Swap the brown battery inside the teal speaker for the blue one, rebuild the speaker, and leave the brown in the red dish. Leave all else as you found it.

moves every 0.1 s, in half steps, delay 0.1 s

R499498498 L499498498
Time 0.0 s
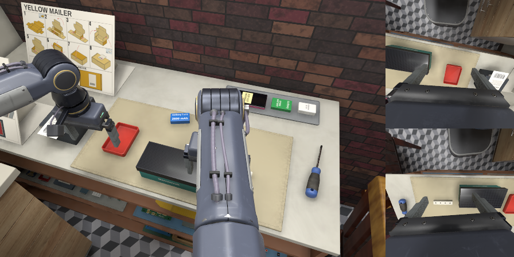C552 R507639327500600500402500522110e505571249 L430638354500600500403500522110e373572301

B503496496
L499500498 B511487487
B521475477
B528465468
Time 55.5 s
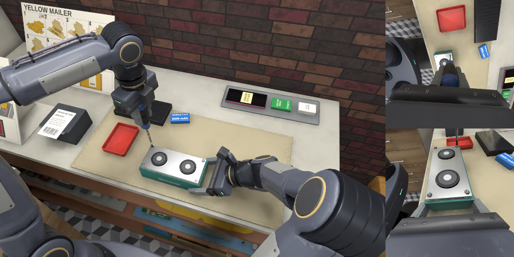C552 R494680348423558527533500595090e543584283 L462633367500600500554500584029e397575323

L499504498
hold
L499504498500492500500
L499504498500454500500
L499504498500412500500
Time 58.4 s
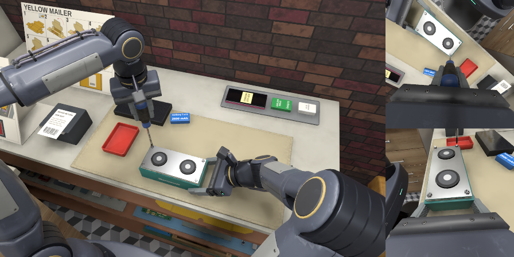C552 R494680348423558527533500595090e543584283 L462631368500600500400500496029e401572318

L499498496500602500500
L498500497500604500500
L498500497500602500500
L498498497500604500500
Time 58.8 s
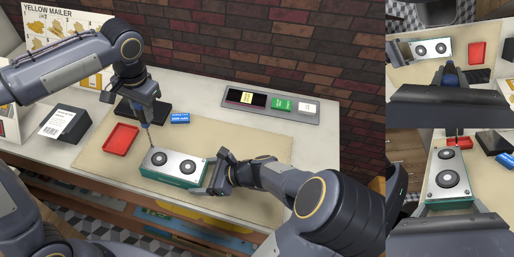C552 R494680348423558527533500595090e543584283 L462631367500600500426500567029e399573320

L498498497500604500500
L498498497500602500500
L498500497500602500500
L497500499500602500500
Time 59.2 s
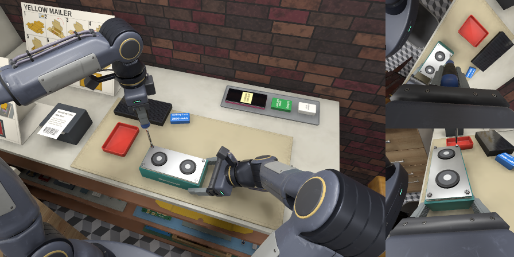C552 R494680348423558527533500595090e543584283 L462631367500600500495500600029e398574321

L497498499501604502500
L496498498500602500500
L496498498500604500500
L497498499500604500500
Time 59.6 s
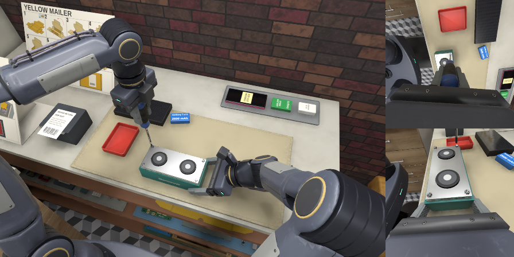C552 R494680348423558527533500595090e543584283 L461631367500600499560501580029e397575323

L497498499500604500500
L498498501500602500500
L500500500500602500500
L500500500500604500500
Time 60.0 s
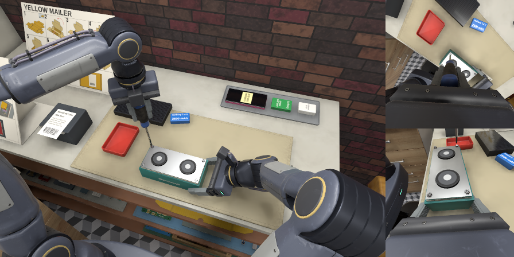C552 R494680348423558527533500595090e543584283 L461631367499600500600501505029e395576325

L497498499499604498500e489512520
L498498501499604498500
L498500501500598500500
L502506499500560500500
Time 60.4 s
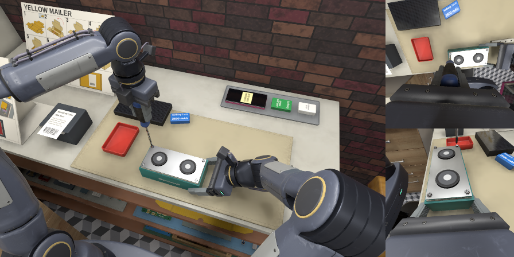C552 R494680348423558527533500595090e543584283 L461631368500600500575500434029e393579329

L501512497500520500500
L499510498
L498504497500500500500
hold
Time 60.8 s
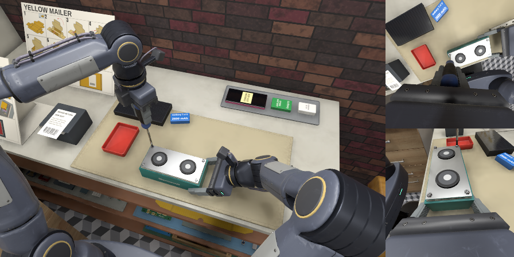C552 R494680348423558527533500595090e543584283 L461632368500600500569500427029e393579329

hold
L498502497500456500500
L498502497500412500500
L498502497498398501500
L498502497498396501500
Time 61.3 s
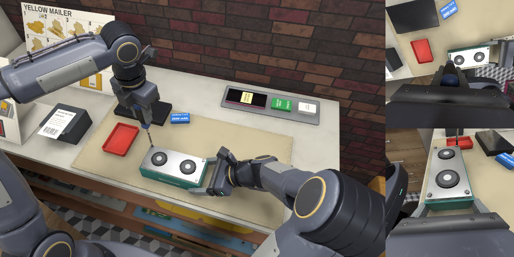C552 R494680348423558527533500595090e543584283 L461632367500600500588500452029e393578328

L498502497500394500500
L499502496500394500500
L501502497498392501500
L501502497498394501500
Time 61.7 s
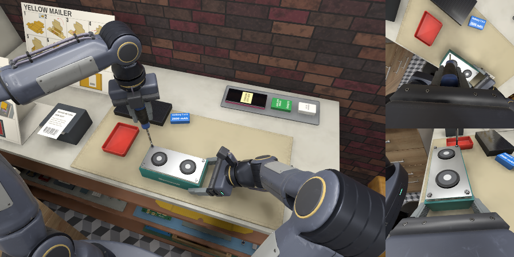C552 R494680348423558527533500595090e543584283 L461632367500600500596500528029e395576325

L499502496500394500500
L499502496500394500500
L499502498498394501500
L500502500498394501500
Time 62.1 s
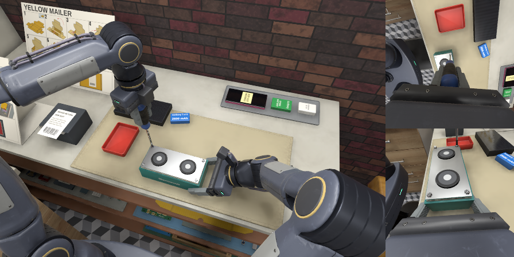C552 R494680348423558527533500595090e543584283 L461632367500600500548500588029e396574322

L499502498498394501500
L499502498500394500500
L499502498501394502500
L499502498499392503500
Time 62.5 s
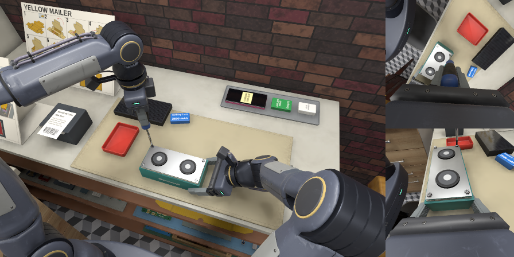C552 R494680348423558527533500595090e543584283 L462632367501600500463500593029e399573320

L500502500498394501500
L497502499498396501500
L497502499498396501500
L497502499498394501500
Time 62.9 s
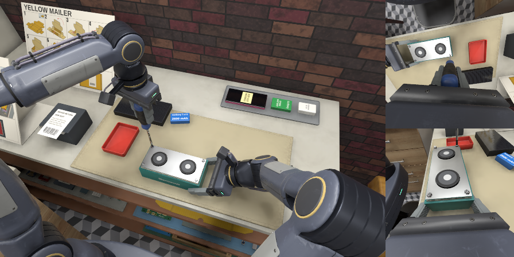C552 R494680348423558527533500595090e543584283 L462632367500600500412500548029e400572319

L497502499498394501500
L497502499498394501500
L497502499498394501500
L498500497498400501500
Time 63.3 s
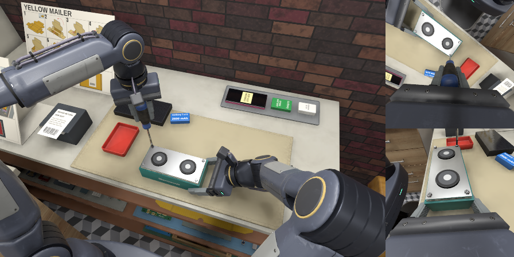C552 R494680348423558527533500595090e543584283 L462632368500600500407500462029e402571317

L498494497500438500500
L498486497500484500500
L499486498498540501500
L501494497500582500500
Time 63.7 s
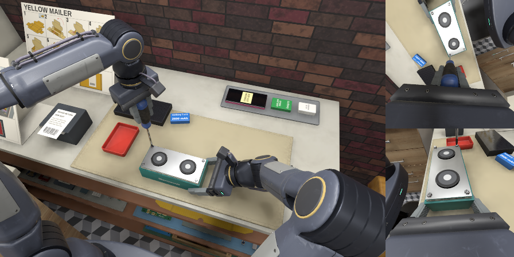C552 R494680348423558527533500595090e543584283 L462631368500600500423500436029e402571317

L501498497500598500500
L499498496500602500500
L499500496500604500500
L498498497500602500500
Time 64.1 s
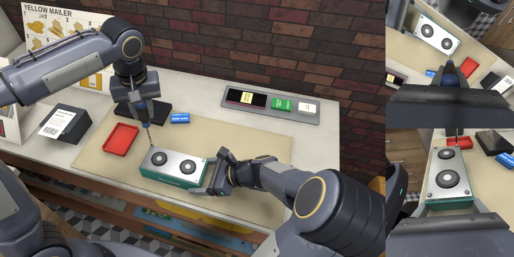C552 R494680348423558527533500595090e543584283 L462631367500600500400500505029e401572318

L499498498500604500500e490506514
L499498498500604500500
L498500497500602500500
L498500497500602500500
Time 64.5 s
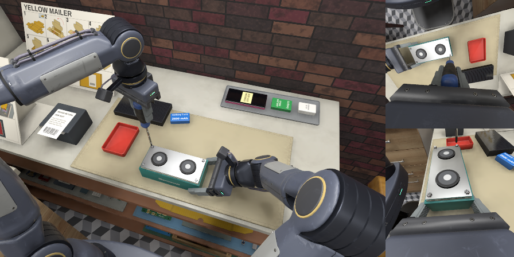C552 R494680348423558527533500595090e543584283 L462631367500600500434500575029e399573320

L498498497500602500500
L498498497500602500500
L496498498500602500500
L496498498500604500500
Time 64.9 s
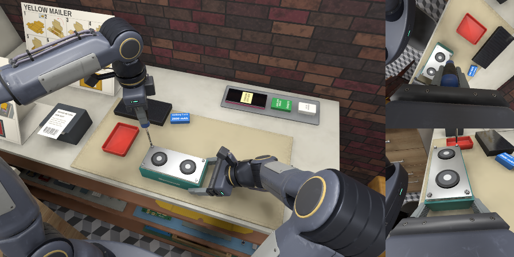C552 R494680348423558527533500595090e543584283 L462631367500600500505500600029e397574322

L497500499500604500500
L497500499500602500500
L497498499500602500500
L499498498500604500500
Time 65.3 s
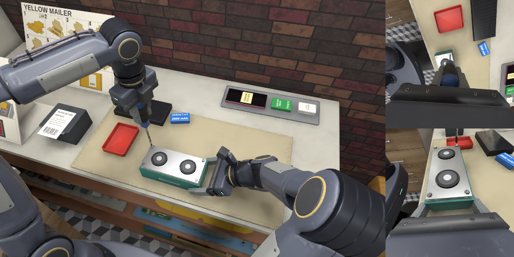C552 R494680348423558527533500595090e543584283 L461631367500600500574500567029e396575324

L499498498500604500500
L497498499500604500500
L498498501500602500500
L500498500500602500500
